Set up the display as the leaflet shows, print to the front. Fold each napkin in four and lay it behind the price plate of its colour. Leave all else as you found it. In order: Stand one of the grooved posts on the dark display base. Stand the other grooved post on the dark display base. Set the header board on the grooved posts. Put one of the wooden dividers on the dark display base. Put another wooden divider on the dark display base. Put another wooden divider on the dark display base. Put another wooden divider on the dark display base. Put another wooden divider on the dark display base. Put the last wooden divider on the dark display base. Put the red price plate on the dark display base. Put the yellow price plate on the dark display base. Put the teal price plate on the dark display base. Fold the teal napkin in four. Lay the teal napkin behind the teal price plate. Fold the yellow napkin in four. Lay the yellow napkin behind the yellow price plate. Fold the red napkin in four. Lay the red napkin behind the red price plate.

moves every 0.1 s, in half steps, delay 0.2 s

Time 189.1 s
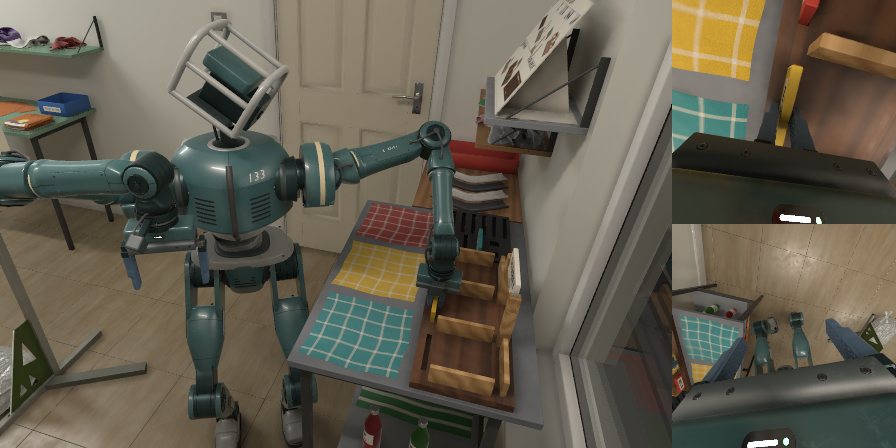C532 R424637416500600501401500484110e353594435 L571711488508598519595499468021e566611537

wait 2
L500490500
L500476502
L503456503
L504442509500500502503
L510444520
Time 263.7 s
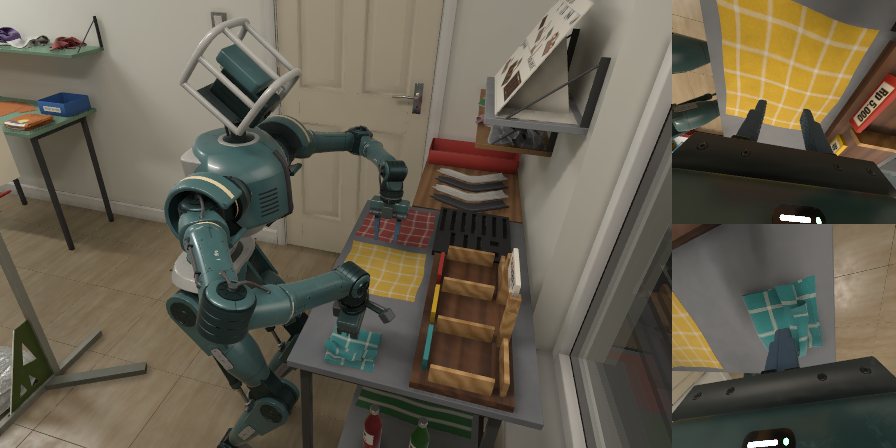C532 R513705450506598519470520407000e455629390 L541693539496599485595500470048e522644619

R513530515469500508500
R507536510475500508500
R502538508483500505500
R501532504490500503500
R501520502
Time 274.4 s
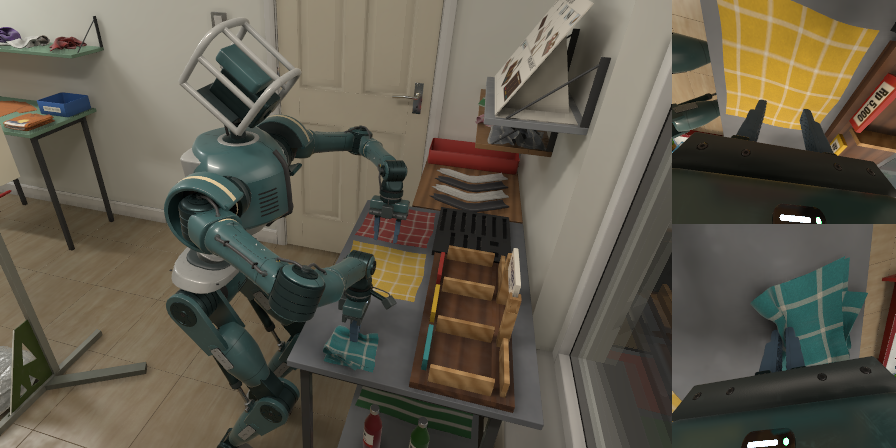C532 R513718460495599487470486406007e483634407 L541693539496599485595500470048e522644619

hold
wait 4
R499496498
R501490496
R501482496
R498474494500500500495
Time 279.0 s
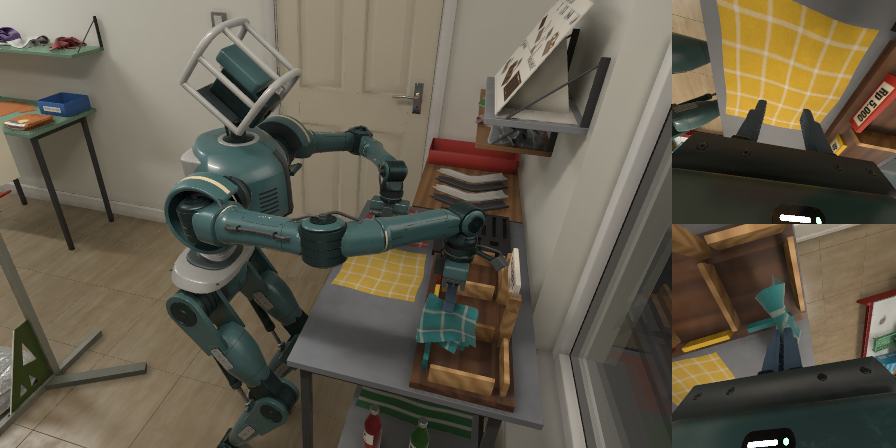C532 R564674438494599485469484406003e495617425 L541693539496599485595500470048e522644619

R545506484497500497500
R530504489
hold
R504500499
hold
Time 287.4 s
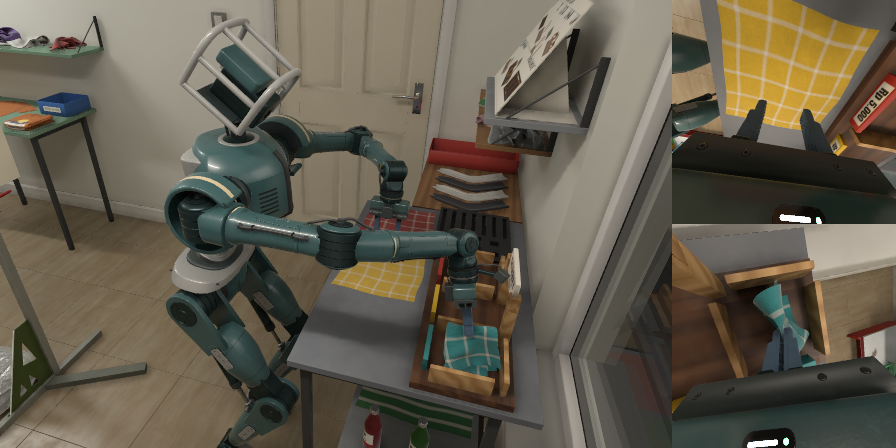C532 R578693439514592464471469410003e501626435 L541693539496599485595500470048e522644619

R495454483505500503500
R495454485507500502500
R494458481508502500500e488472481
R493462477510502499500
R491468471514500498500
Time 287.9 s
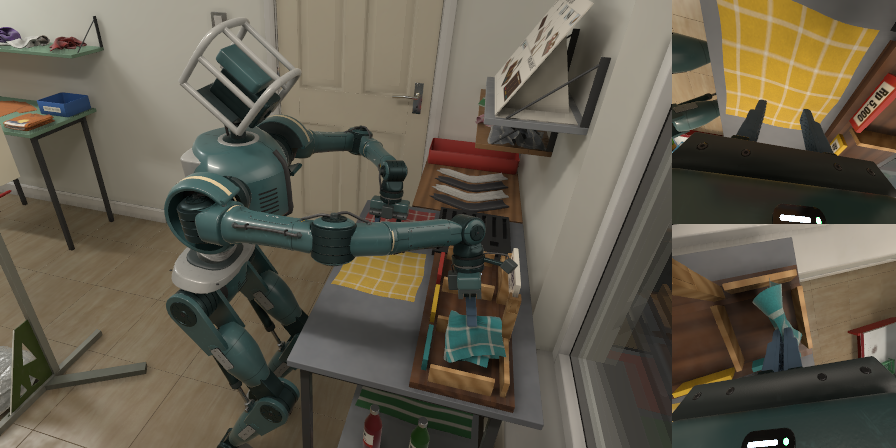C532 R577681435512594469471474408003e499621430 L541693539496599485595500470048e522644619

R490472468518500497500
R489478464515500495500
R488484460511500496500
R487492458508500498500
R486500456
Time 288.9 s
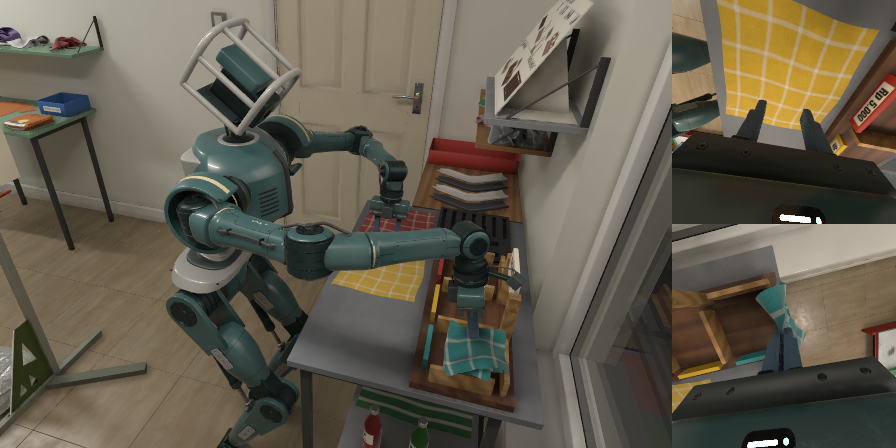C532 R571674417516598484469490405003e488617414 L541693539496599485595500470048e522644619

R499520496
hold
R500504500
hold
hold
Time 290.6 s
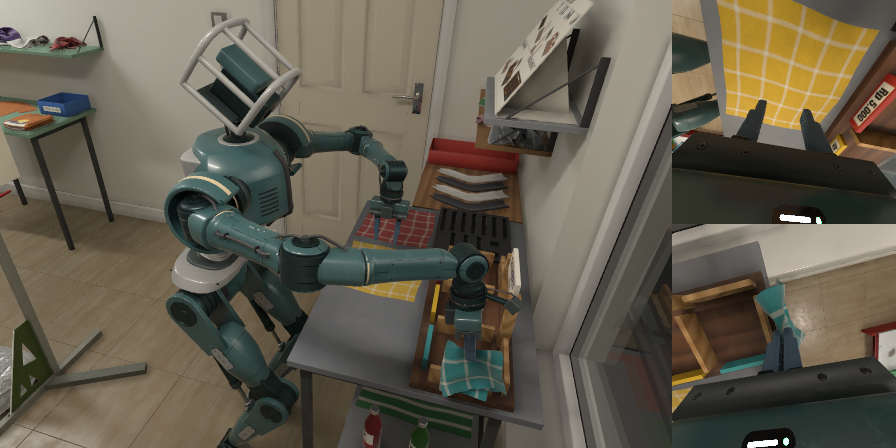C532 R568681410515598485469490405003e486621411 L541693539496599485595500470048e522644619

R504522511
R507518521
R508510527
R509506529498500501500
R510504531496500501500
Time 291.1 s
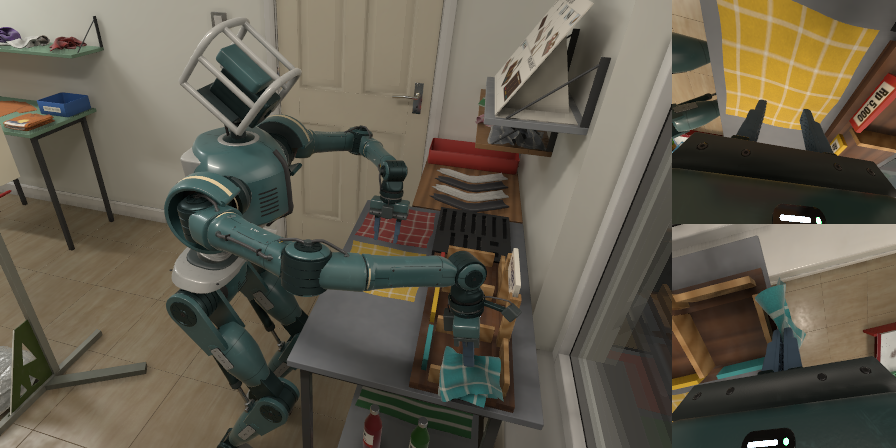C532 R569686412515598485469490405003e487623412 L541693539496599485595500470048e522644619

R509504529492500502500
R509502529488500502500
R509502529486500502500
R509504529486500502500
R508506527486500502500
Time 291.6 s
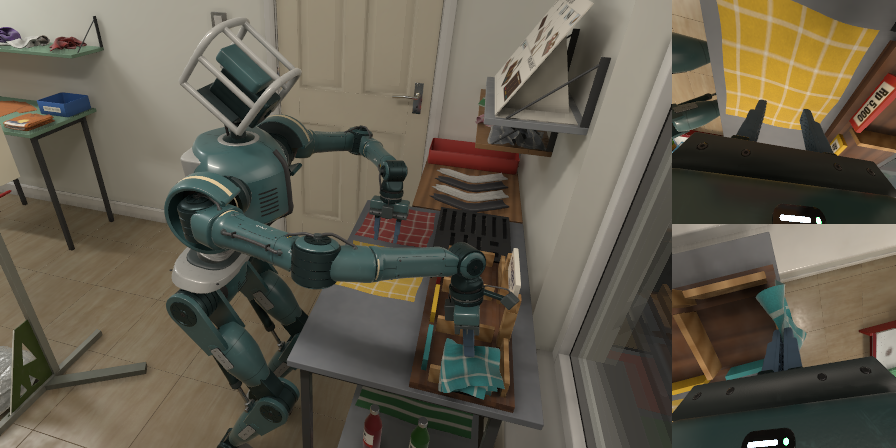C532 R571687419513597479470483406003e491623417 L541693539496599485595500470048e522644619

R508508525486500502500
R508510525488500502500
R508514527488498502500
R508514527488498502500
R508516525488500502500
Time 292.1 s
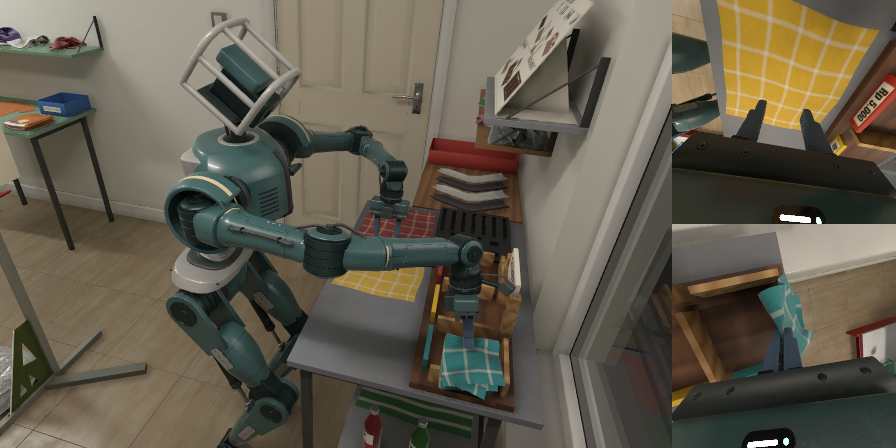C532 R574689426512594467470472409003e496623424 L541693539496599485595500470048e522644619

R507518523487500500500
R507520521490498501500
R506522519492498500500
R506524519492500500500
R507524521492500500500
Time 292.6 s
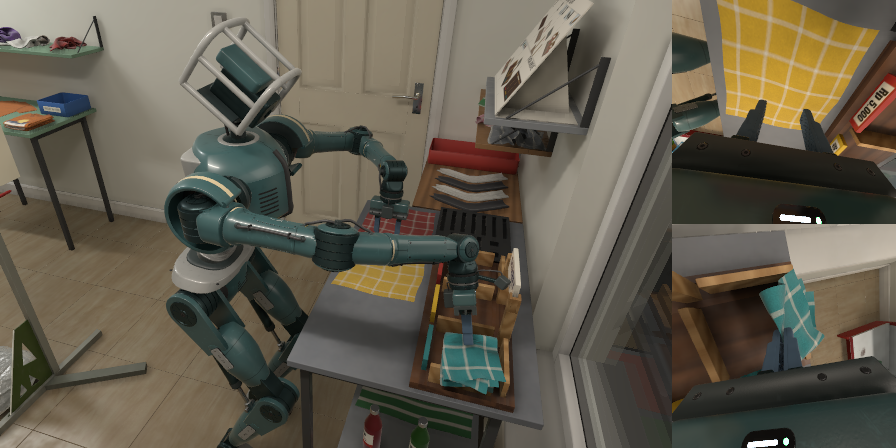C532 R576694432511590458472462412003e500626432 L541693539496599485595500470048e522644619

R506524519494500500500
R505524517496500499500
R505528517
R506528519498498501500
R506526519
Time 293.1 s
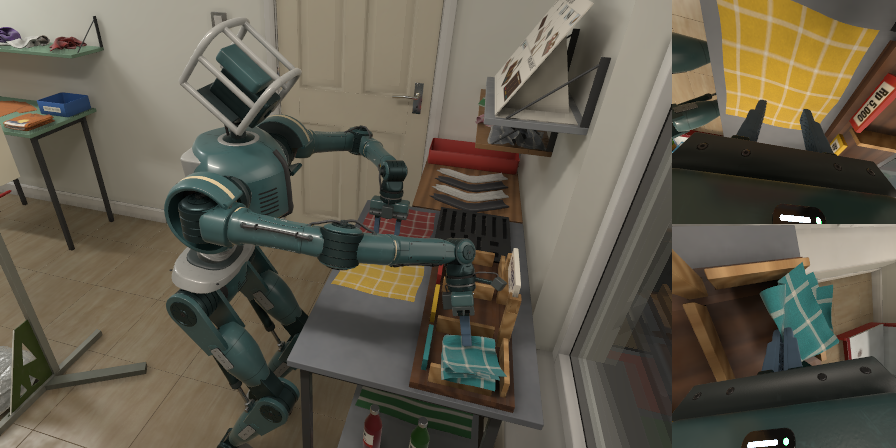C532 R577700437511588453472457414003e503630440 L541693539496599485595500470048e522644619

R506524519
R507522521
R507518523
R508516527
R510512524
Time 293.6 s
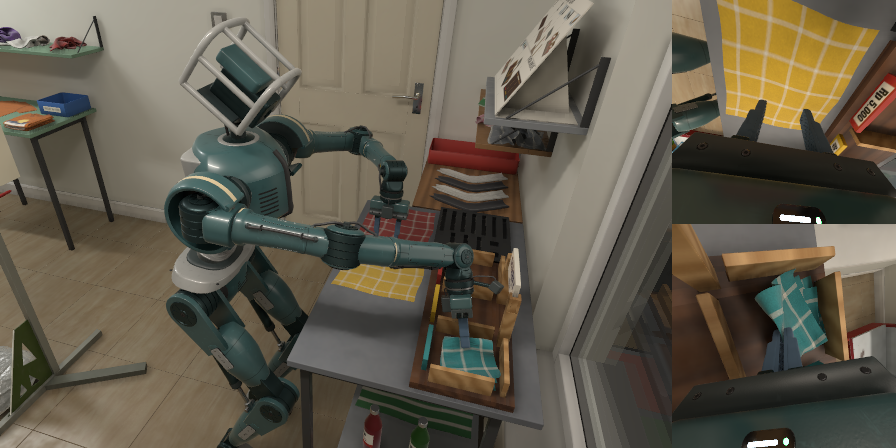C532 R579707442511587452473457414003e504636447 L541693539496599485595500470048e522644619

R506510519
R504506511
R502504506
hold
R500500500
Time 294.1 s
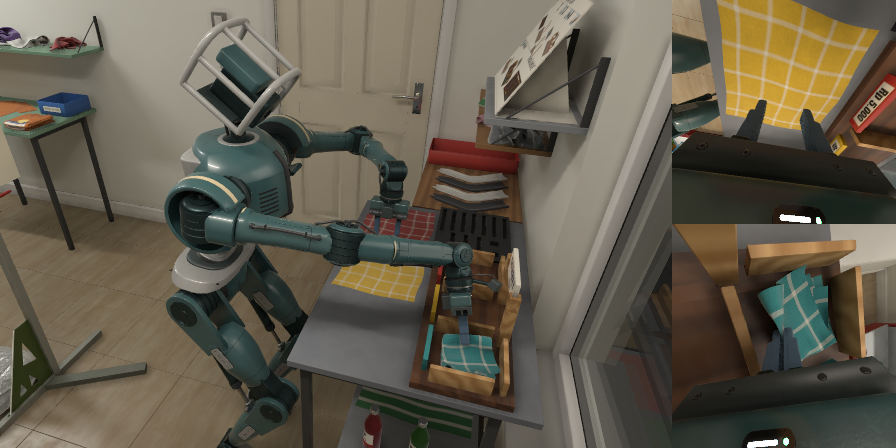C532 R580709447511587452473457414003e505639455 L541693539496599485595500470048e522644619

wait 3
R500506500
R500510500500500500511
R499508498
R498500494500500500523
R497496490
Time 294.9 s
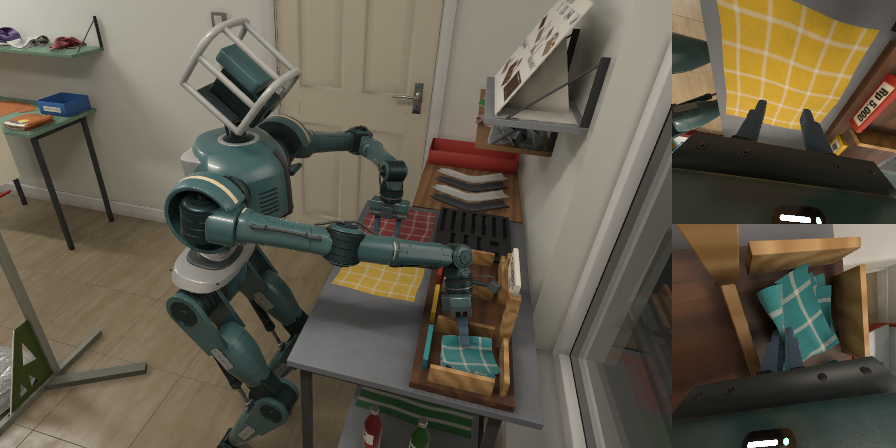C532 R580711447511587453473457414009e505640456 L541693539496599485595500470048e522644619

R497494490
hold
hold
R500500500
hold
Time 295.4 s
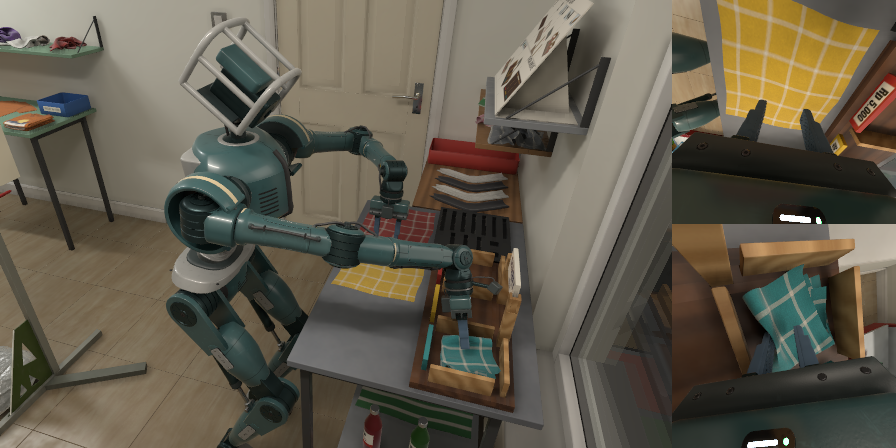C532 R580710446511587453473457414028e505639453 L541693539496599485595500470048e522644619

hold
R499496503
R498490507
R497478511
R496470514
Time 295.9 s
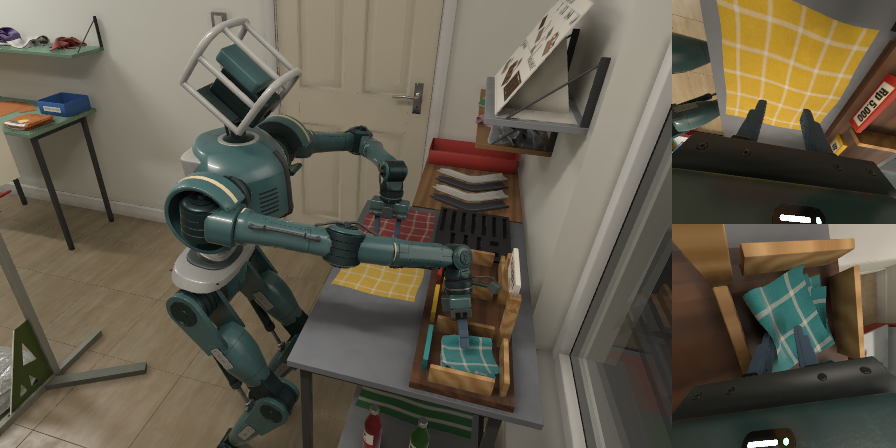C532 R580709446511587453473457414028e505639453 L541693539496599485595500470048e522644619

R495464516504502499500
R490462516508502498500
R490460514513500496500
R488458508517500495500
R488460508519500494500
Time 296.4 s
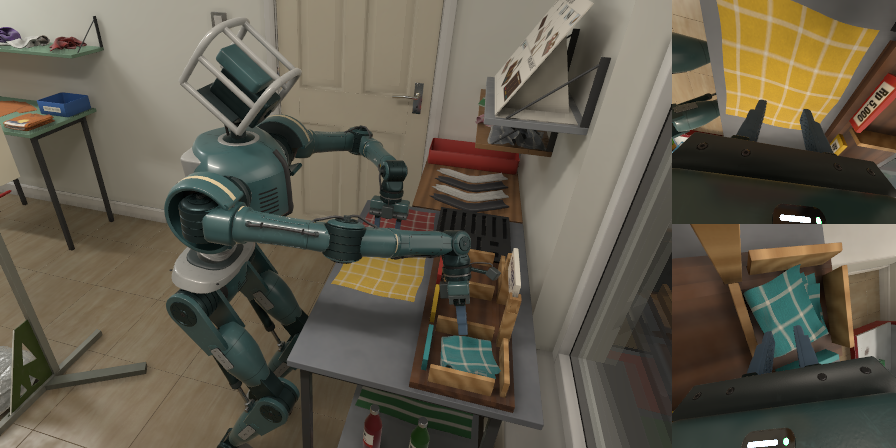C532 R578701450512589456472460413028e505633449 L541693539496599485595500470048e522644619

R488466508517500495500
R491476505513500496500
R494484502508500500500
R496492501504500501500
hold
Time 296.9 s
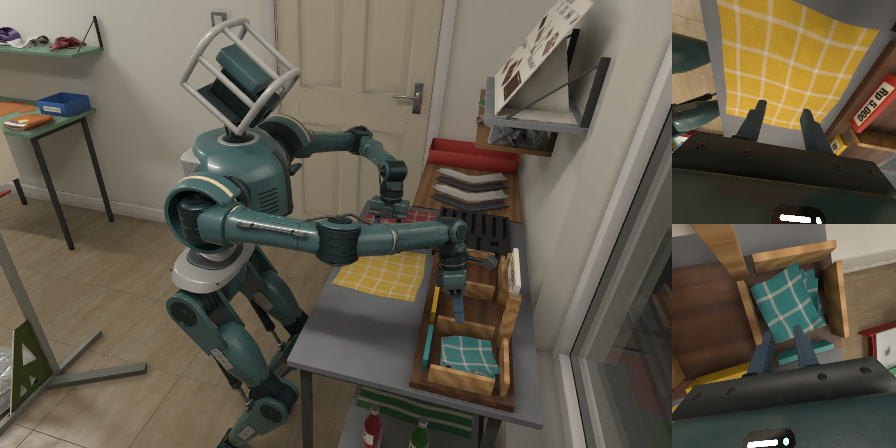C532 R576692452516593469470474408028e501625436 L541693539496599485595500470048e522644619

hold
hold
R505504496502500499472
R513508490506500498500
R523512478511500496500
R530516470515500495500
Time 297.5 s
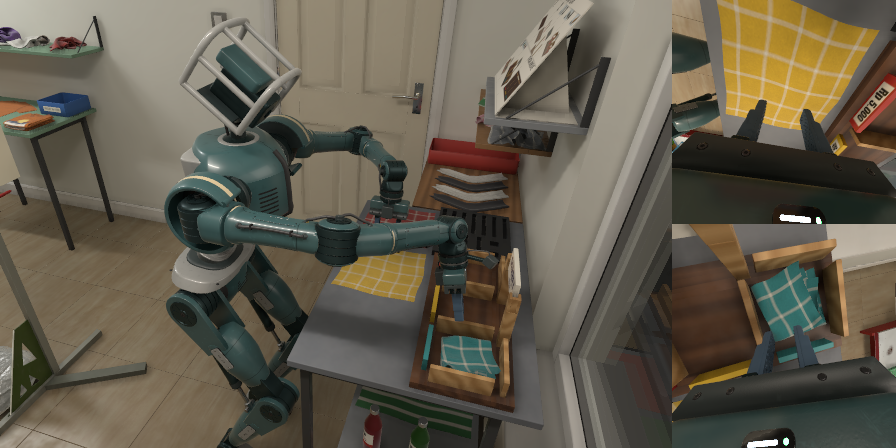C532 R576692451516594470470476408024e501625435 L541693539496599485595500470048e522644619

R537518463518500492500
R539522463520500492500
R539522463521500493500
R535526466521500493500
R531532472520500492500
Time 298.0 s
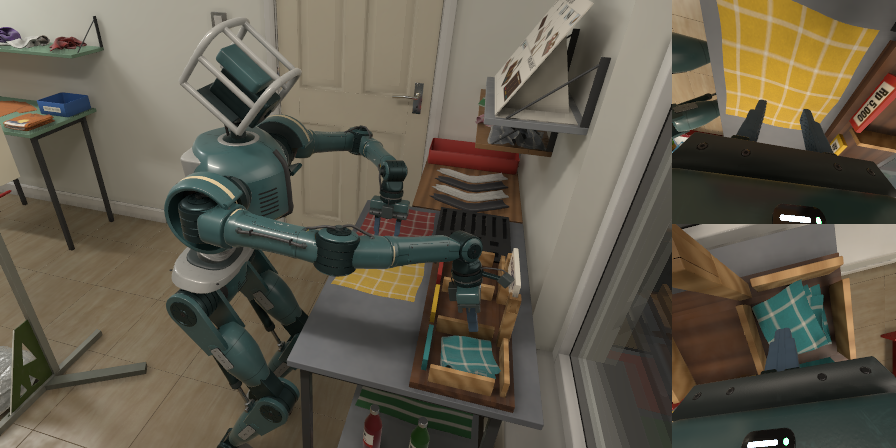C532 R583696444521596484469491405000e501630434 L541693539496599485595500470048e522644619

R523540474518500492500
R515548481515500495500
R509548489511500496500
R503538495
R499526498
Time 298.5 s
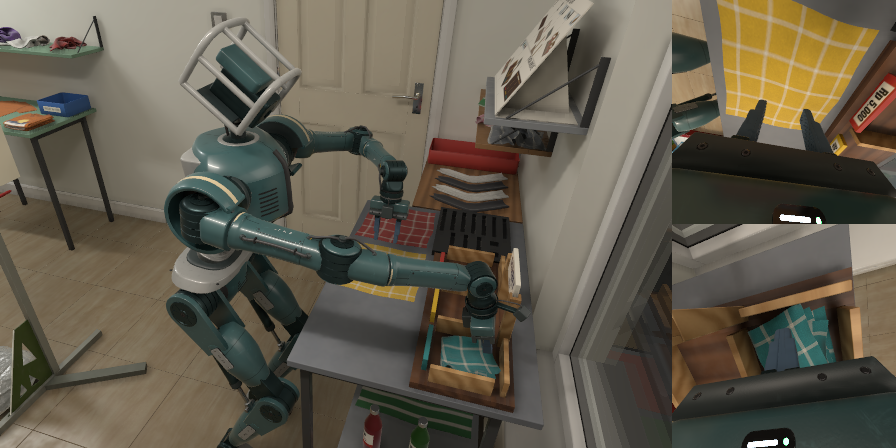C532 R590706436526597501469509405000e502639441 L541693539496599485595500470048e522644619

R499512498e497506499
Re496502493
hold
hold
hold
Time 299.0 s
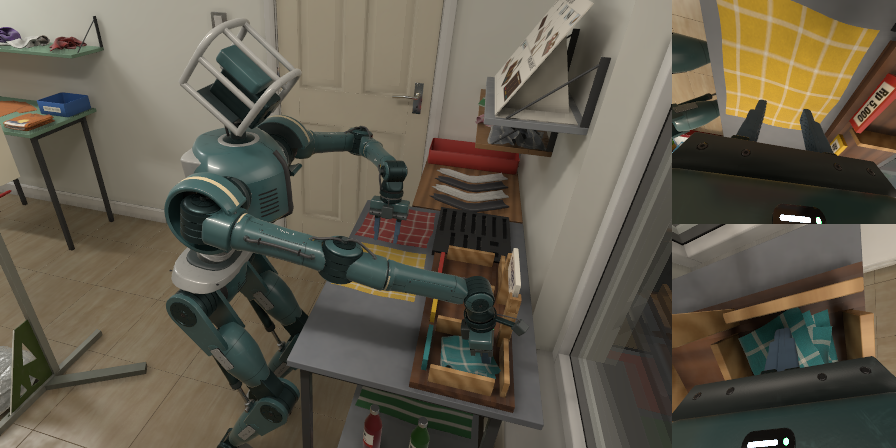C532 R590712435527596503469512406000e503643445 L541694539496599485595500470048e522644619

R500502500
hold
R501502502
hold
R501504502
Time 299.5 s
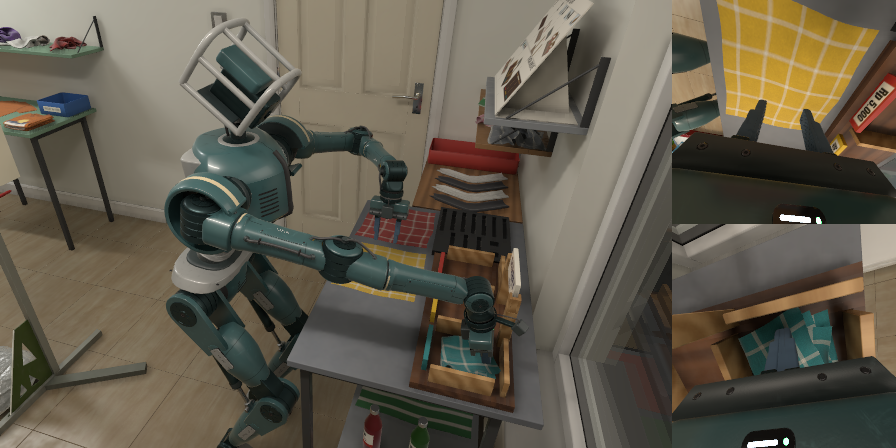C532 R590712436527596503469512406000e503643446 L541693539496599485595500470048e522644619

R500504500
hold
R500502500
hold
hold
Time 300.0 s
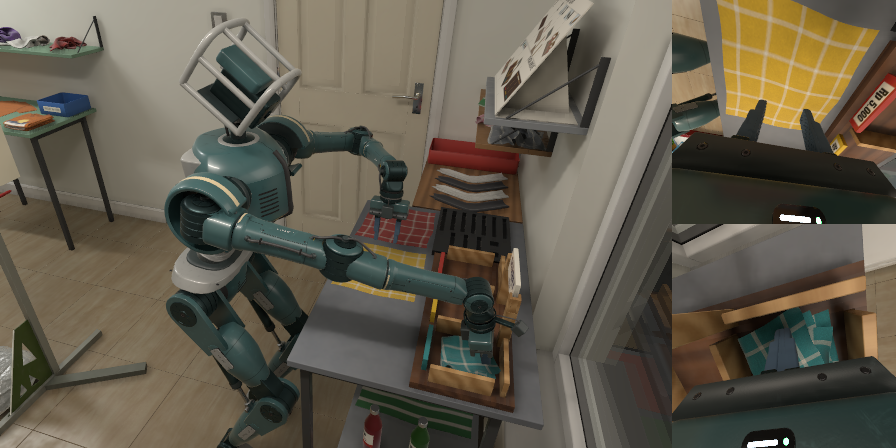C532 R590712436527596503469512406000e503644448 L541693539496599485595500470048e522644619

hold
R499500498
R498502494
R497502490
R496502493
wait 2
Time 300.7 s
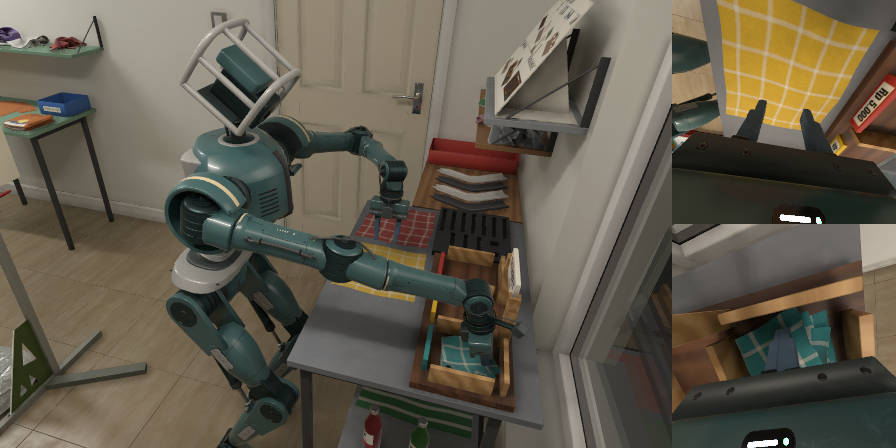C532 R590713435527596503469512406000e503644447 L541693539496599485595500470048e522644619

R499500498
R500500500500502500500
hold
hold
R500500500497498499500
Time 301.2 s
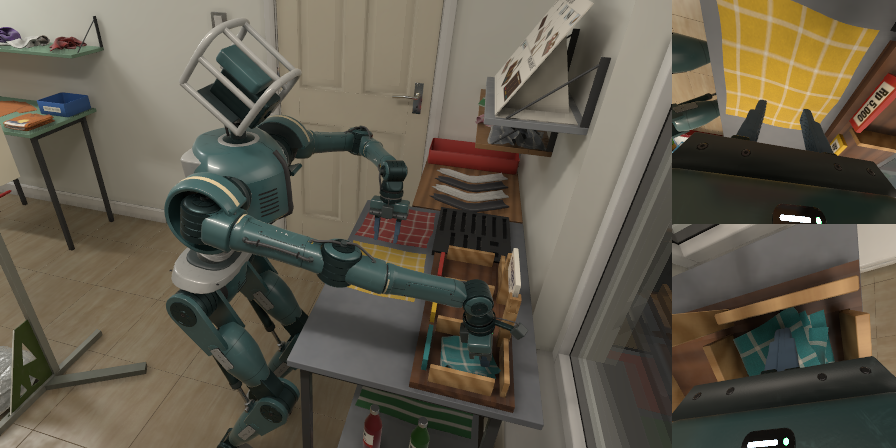C532 R589713434527596503468512406000e502644444 L541693539496599485595500470048e522644619

R500500500495498497500
R499498498492498494500
R498498501487500493500
R499500503486500494500
R501500504487500493500
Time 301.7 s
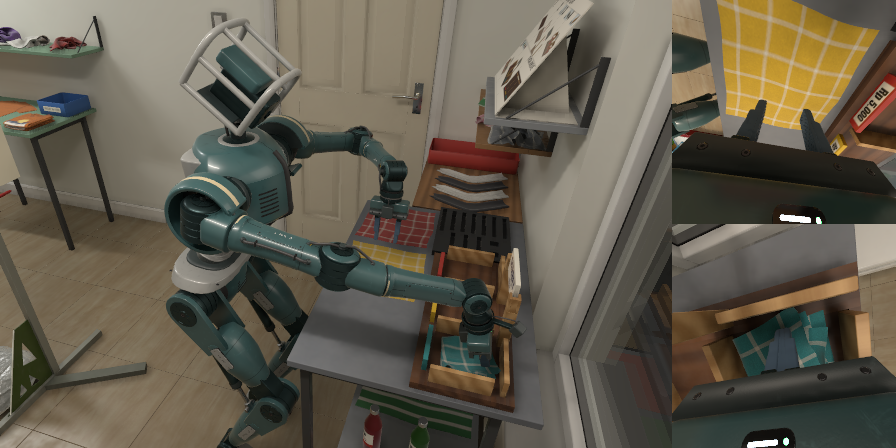C532 R589713434529596500469509405000e501643438 L541693539496599485595500470048e522644619

R501500502490500495500
R500500500492500496500
hold
hold
hold
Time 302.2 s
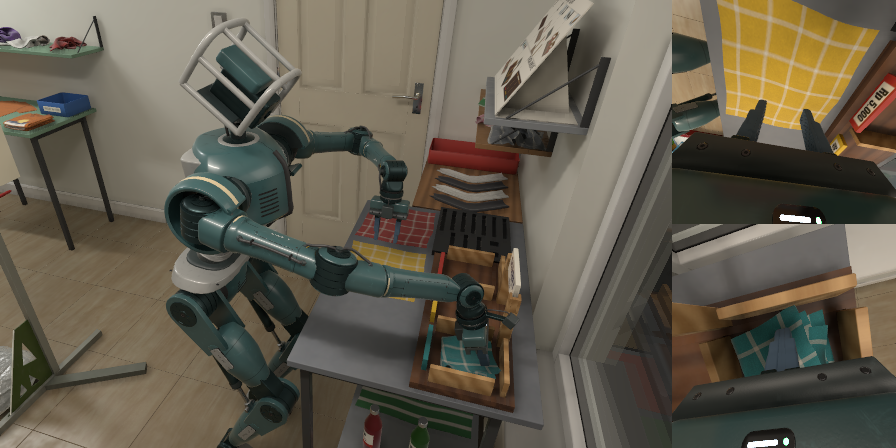C532 R589713434534594489469500405000e499641433 L541693539496599485595500470048e522644619

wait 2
R500502500
R500504500
R502504499
R502504499
hold
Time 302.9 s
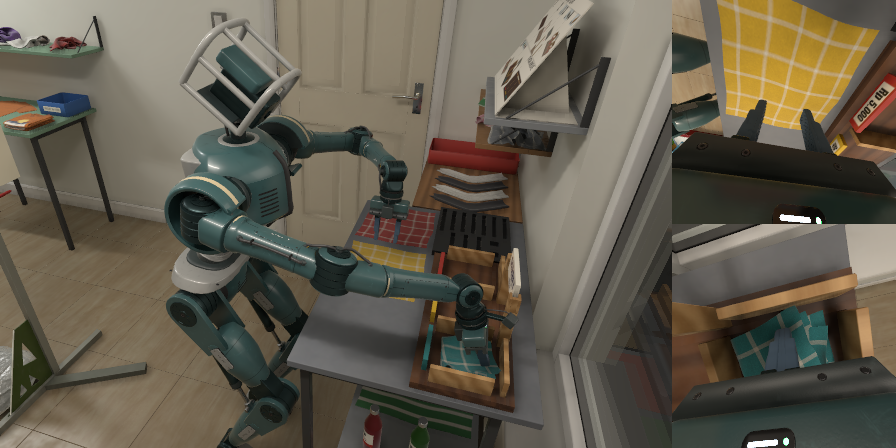C532 R590713435534593489470500405000e499641433 L541693539496599485595500470048e522644619

hold
R500504500
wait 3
R499504498
R496504493
R495504489
R492504488
R492504488
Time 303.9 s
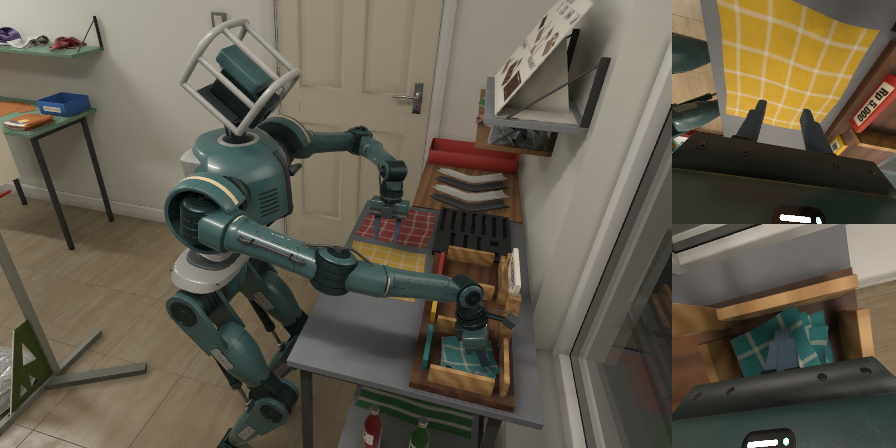C532 R590713434534593489470500405000e499641433 L541693539496599485595500470048e522644619

R491504486
R493504485
R494504487
R492504488
R492504488
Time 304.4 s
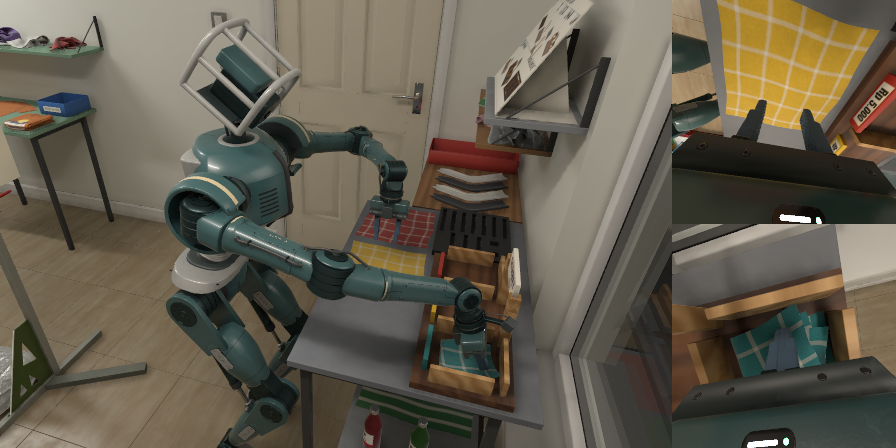C532 R588713431534593489470500405000e498641430 L541693539496599485595500470048e522644619

R495504489
hold
hold
hold
R499500498
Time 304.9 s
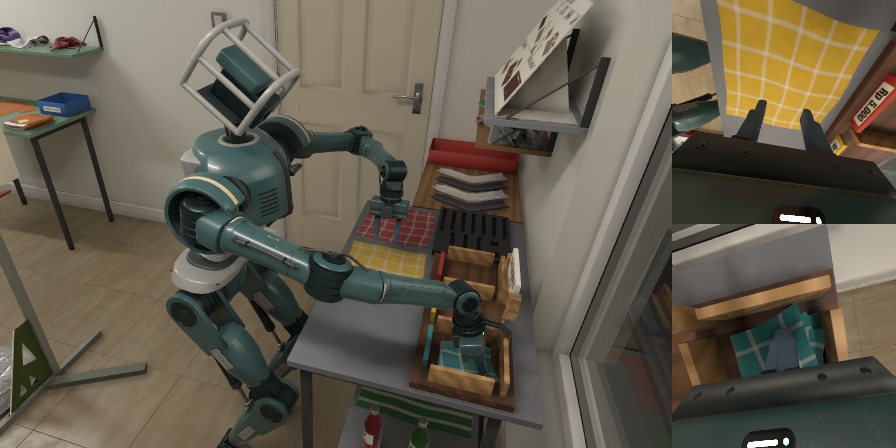C532 R587713429534593489470500405000e497640427 L541693539496599485595500470048e522644619

R499498496
R498498492
R496498489
R494500487
R494500487
R494500487
R494500487
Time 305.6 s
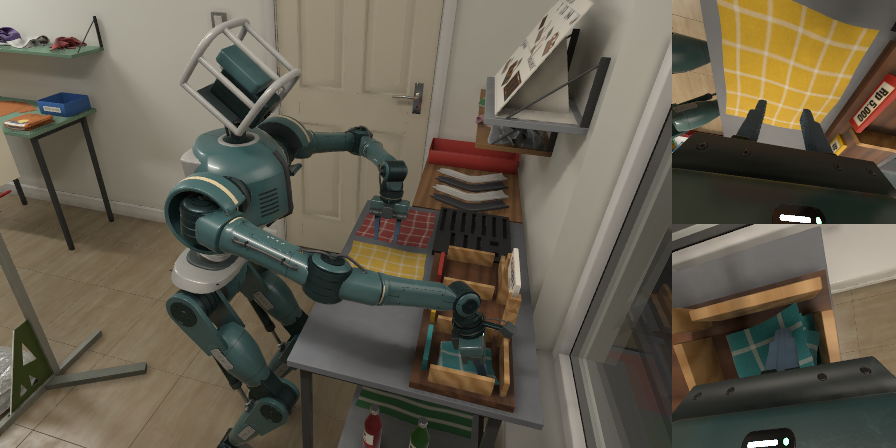C532 R586713427534594489470500405000e496640426 L541693539496599485595500470048e522644619

R495500491
R498500492
hold
hold
hold
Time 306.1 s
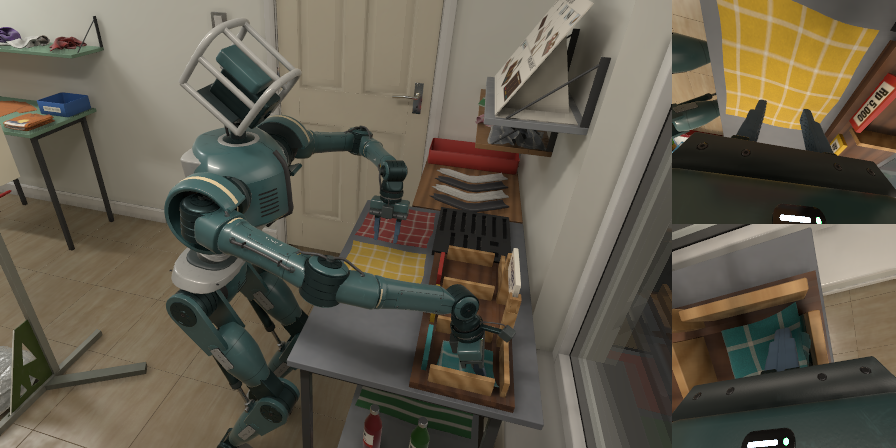C532 R584713425534593489470500405000e495640423 L541693539496599485595500470048e522644619

R498494501
R499484503
R495470506
R491462511501500502500
R484460517501500504500
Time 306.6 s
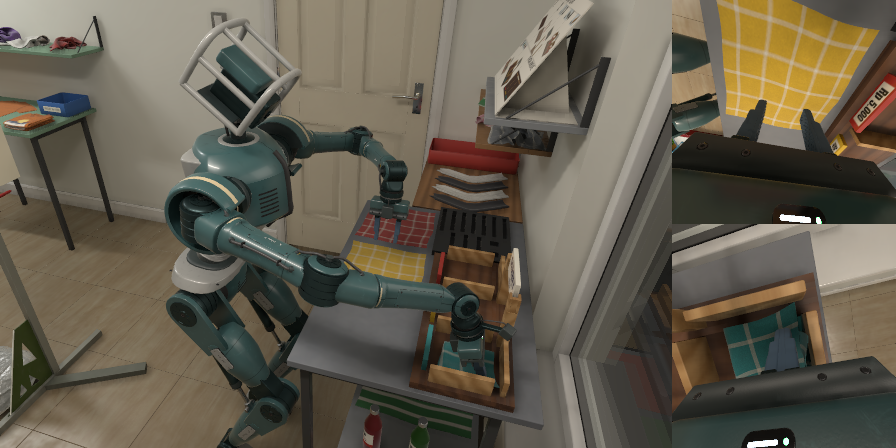C532 R584711425534593489470500405000e494639423 L541693539496599485595500470048e522644619

R479462526502500508500
R472464530503500510500
R469468535503500510500
R467470535504500511500
R469470535504500511500
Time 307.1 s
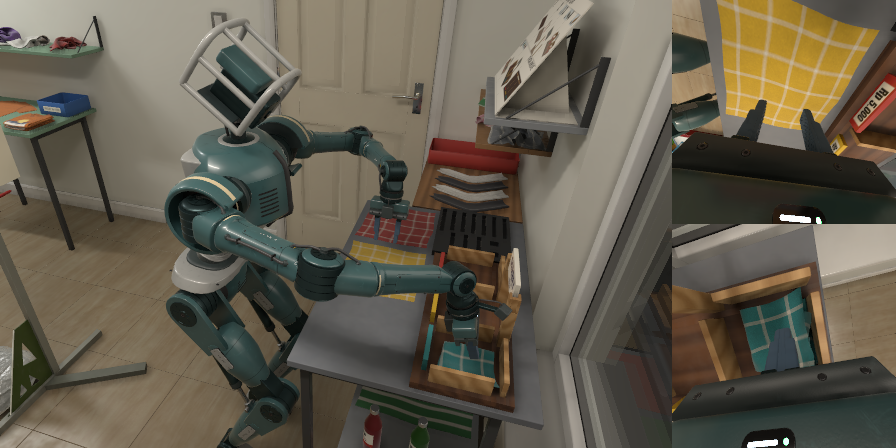C532 R579701431529595491469500405000e492632419 L541693539496599485595500470048e522644619

R469470535504500511500
R472474532503500510500
R480482523502500508500
R486488515
hold
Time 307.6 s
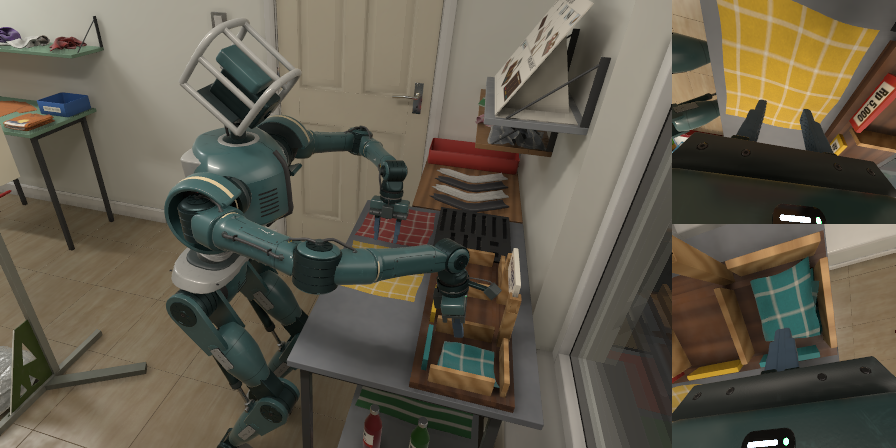C532 R571693439520598493469500405000e491627417 L541693539496599485595500470048e522644619

hold
R500500500
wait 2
B500502500
B500506500
B500512500
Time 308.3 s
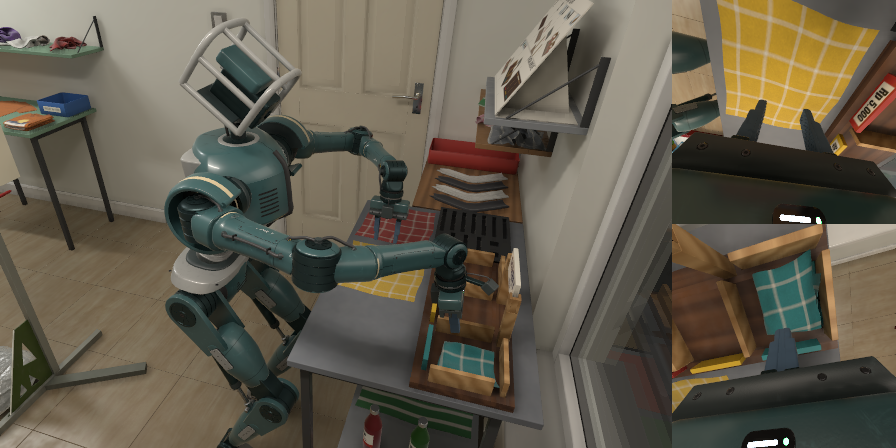C532 R570692441519598494469500405000e491625417 L541693539496599485595500470048e522644619

B500517500
B500521499
B500524499
B500528499
B500531500
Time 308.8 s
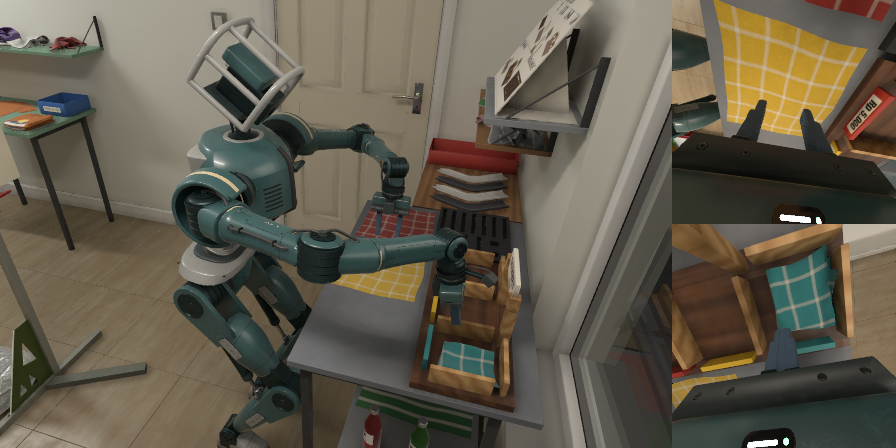C532 R572692448519598494469500405000e493625423 L543693546496599485595500469048e524644625

B500534499
B501536499
B501538499
B500539499
B500539499
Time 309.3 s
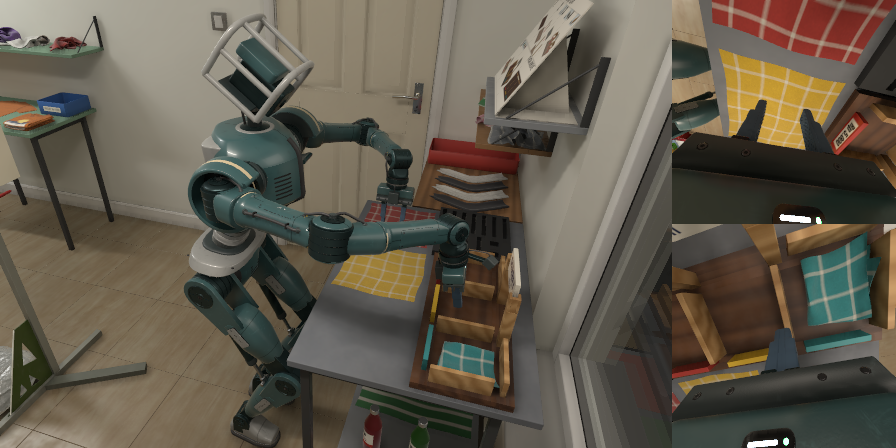C532 R577692464519598494469500405000e498625439 L549693563496599485595500469048e530644641

B500538499
B500537499
B500536499
B500533500
B500531500
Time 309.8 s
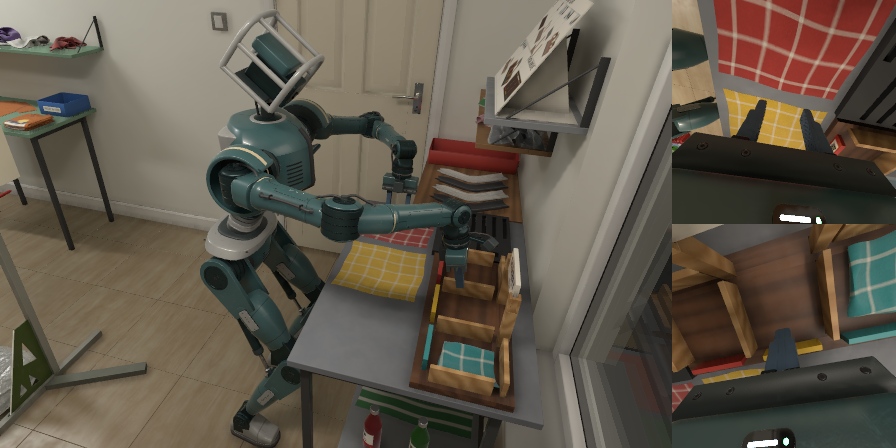C532 R583692483519598494469500405000e504625458 L555693581495599485595500469048e536644660

B500528499
B500524499
B500520500
B500515500
B500511500
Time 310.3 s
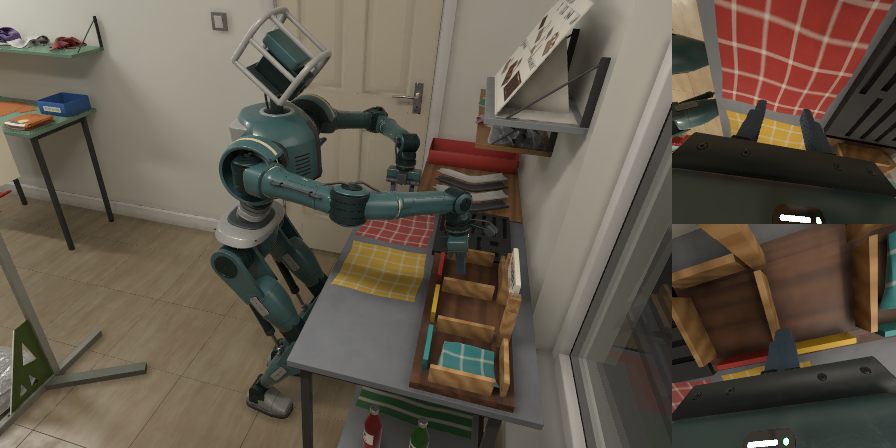C532 R588692497519598493468500405000e508625473 L559693596495599485595500469048e541644674

B500506500
hold
hold
R494500500501504502540 L499500496
R488500502503510501540 L498502494
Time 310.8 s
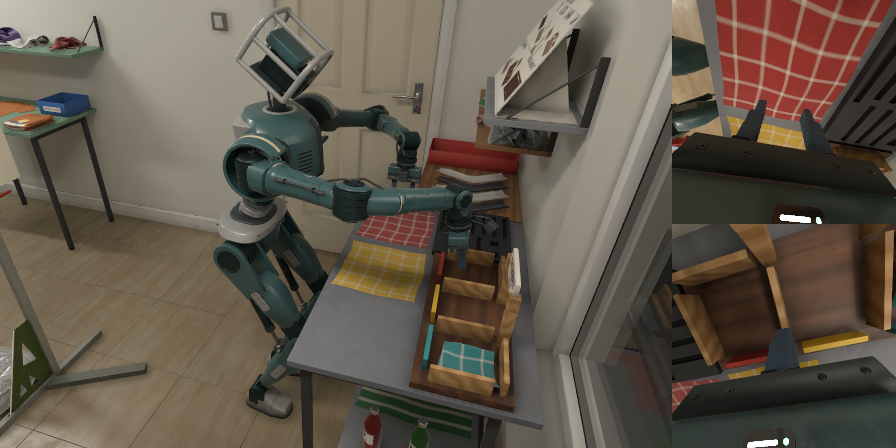C532 R589692501519598494468500405000e510625477 L561693599495599485595500469048e543644679

R476502504503520503540 L496504489
R468502504504528505537 L495504485
R462502506506532506500 L493506477
R458502505506534506500 L491508471
R458502505506534506500 L489510466
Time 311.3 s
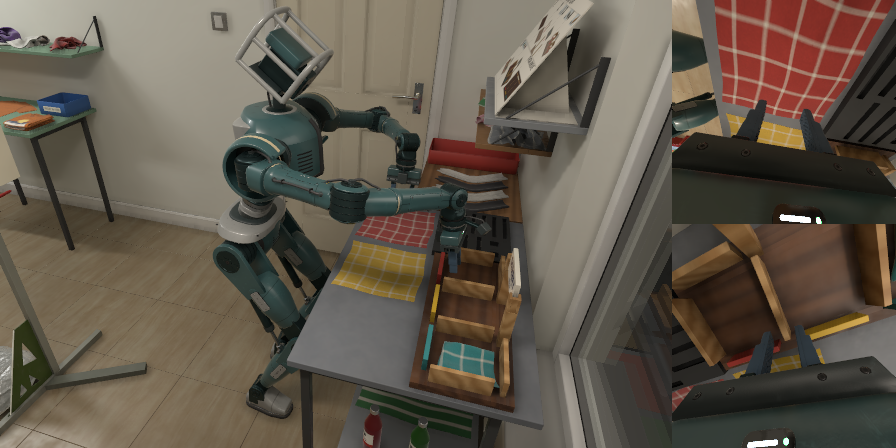C532 R583692502515599493454501411035e508625475 L560694596495599485595500469048e544645677

R458502507506534506500 L488510464
R458502507506536506500 L488510464
R456502508506536506500 L488510464
R458502507506536506500 L488508462
R458502507506536506500 L488508462
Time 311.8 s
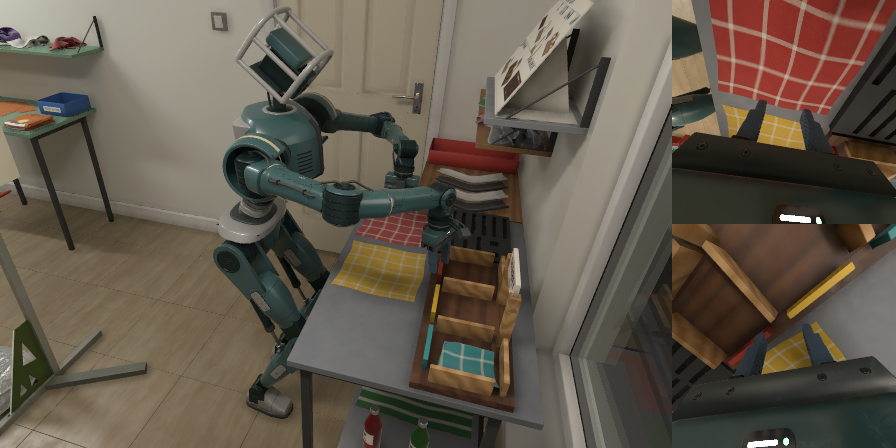C532 R572693503508600495428502431050e504624471 L557697587495599485595500469048e548647670

R458502507508534506500 L488510462502500499500
R456504508508534506500 L488510462
R456506508508534506500 L488510462
R456510508508536506500 L488510462
R454512508508536504500 L488510462
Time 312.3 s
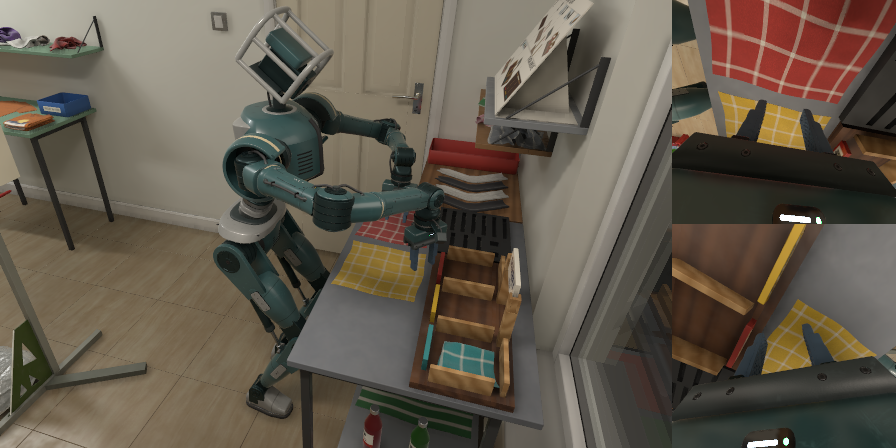C532 R561693505502600499410502457050e499624466 L554699577496599486595500469048e552650660

R452516509507536502500 L488510464
R452518509509534501500e470500478 L489512466
R452518509509534501500e467504477 L489514466
R452516509509536501500e468508479 L490518468
R452518509508536499500 L491522471500498500500
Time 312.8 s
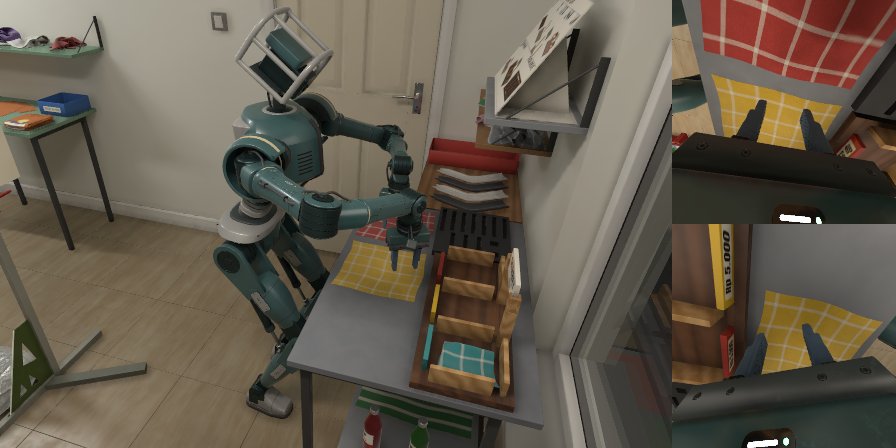C532 R549697508501600506401501488050e492625460 L550702568495599486595500469048e554653651

R452520509509536501500 L493528477
R454518508509534501500 L493528479
R456524508506530500500 L494530483
R463534508506524500500 L496530489
R471548507504518501500 L498526492
